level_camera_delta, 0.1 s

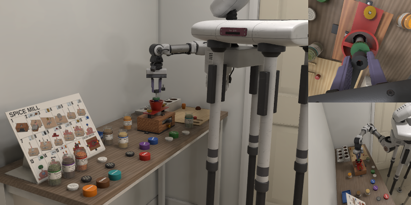R 11 397 1973, 0 100 0, -100 0 -1, 27. Base. Camera 620, 0 23 97, 100 0 0

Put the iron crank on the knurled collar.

R500506500501499499473
